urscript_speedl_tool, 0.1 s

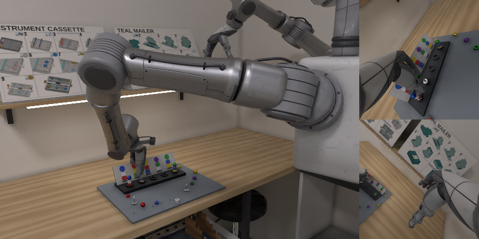R 150 45 1183, 0 100 0, -73 0 69, 104, tips 9 -10 133, 25 112 135, 7 113 135, -11 113 131. L -155 438 1015, 0 100 2, -8 2 -100, 0, tips 18 -40 122, 19 -65 123, 7 -48 69, -11 -46 62. Base. Camera 497, -1 23 97, 100 2 0

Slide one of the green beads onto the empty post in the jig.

speedl(in_tool([0.000, 0.000, 0.000, 0.00, 0.00, 0.00]), a=5) # right
rq_move(0) # right
set_thumb([0.000, 0.000, 0.000]) # right
set_index([0.000, 0.000, 0.000]) # right
set_middle([0.000, 0.000, 0.000]) # right
set_ring([0.000, 0.000, 0.000]) # right
speedl(in_tool([0.002, 0.003, 0.015, 0.00, 0.00, 0.00]), a=5) # left
rq_move(254) # left
set_thumb([0.000, 0.000, 0.000]) # left
set_index([0.000, 0.000, 0.000]) # left
set_middle([0.000, 0.000, 0.000]) # left
set_ring([0.000, 0.000, 0.000]) # left
set_base([0.000, 0.000, 0.00])
